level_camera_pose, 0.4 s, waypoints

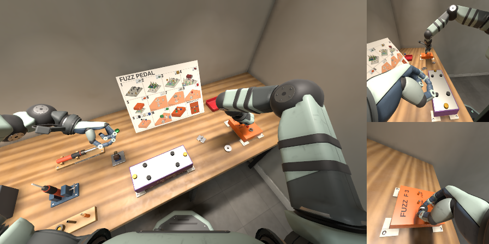R 304 565 451, 4 94 34, 99 0 -11, 7, tips 13 25 104, 13 51 105, 6 38 52, -9 35 47. L -241 413 226, 51 66 -56, -75 1 -66, 0, tips 14 -33 90, 16 -43 91, 6 -37 57, -8 -35 51. Base. Head 0 52. Camera 646, 0 79 62, 100 0 0
R576641363504594534599500489007t500500500i500500500m500500500r500500500 L440603306551566444425501434000t500500500i500500500m500500500r500500500 B500500500 E500500

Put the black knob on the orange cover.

R576644363504594533599500486000t501510497i501491497 L440603307t501497499i500501499
